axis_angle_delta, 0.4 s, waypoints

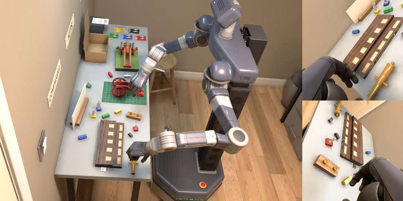R 439 54 933, 26 -11 -96, 41 91 1, 16, tips 15 25 125, 15 68 126, 6 44 74, -10 40 66, -21 39 60. L 422 495 940, 0 -1 -100, -91 41 0, 27, tips 15 -26 124, 23 -68 126, 6 -68 125, -10 -40 66, -21 -39 60. Base. Camera 523 1370 2138, -10 -72 -69, -99 2 12

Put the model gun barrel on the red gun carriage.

right position: -1.2 5.2 -1.6; rotation: 0.36 0.52 -0.77 15.2; gripper: 0.0; thumb: 0.0 1.0 -0.2; index: 0.1 -1.0 -0.2; middle: 0.0 0.0 -0.2; ring: 0.0 0.0 -0.1; little: 0.0 0.1 -0.1
left position: 0.7 -0.6 -3.0; rotation: 0.01 0.00 1.00 12.8; gripper: 2.8; thumb: 0.0 0.0 0.0; index: 0.0 0.0 0.0; middle: 0.0 0.0 0.1; ring: 0.0 0.0 0.0; little: 0.1 0.0 -0.1
base: 0.0 0.0 0.0
